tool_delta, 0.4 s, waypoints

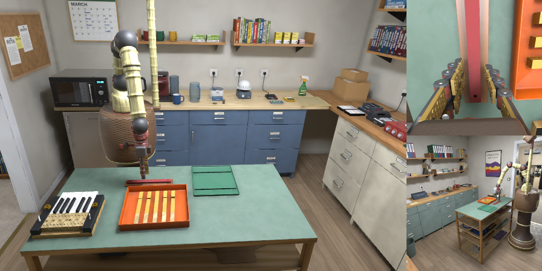R -299 786 1190, 0 100 1, 8 1 -100, 33. Base. Camera 853, 1 42 91, 100 -2 0

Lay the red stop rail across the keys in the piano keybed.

R499500530500500501500
